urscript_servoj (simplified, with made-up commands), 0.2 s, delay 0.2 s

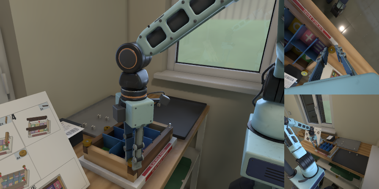R joints -85 36 -57 114 40 52 126, 366 280 881, 0 1 -100, -87 50 0, 29. Torso joints 301. Base. Camera 128 668 1237, 45 -82 -35, -87 -49 2
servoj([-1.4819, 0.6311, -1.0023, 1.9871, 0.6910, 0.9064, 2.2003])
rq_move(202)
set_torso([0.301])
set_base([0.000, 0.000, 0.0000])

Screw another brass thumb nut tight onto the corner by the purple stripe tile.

servoj([-1.4861, 0.6396, -1.0082, 1.9846, 0.6973, 0.9117, 2.2347])
rq_move(174)
set_base([0.000, 0.000, -0.0002])
